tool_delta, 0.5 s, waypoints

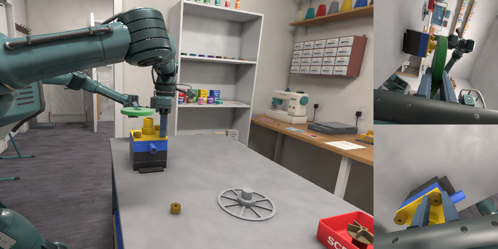R -65 197 733, -1 100 0, 1 0 -100, 24. L -222 181 1037, 34 -1 -94, 1 -100 1, 16. Base. Camera 323, 1 22 97, 100 -6 0

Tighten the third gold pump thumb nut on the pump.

R501499500500501588476 L500500501500499500498 B500500500
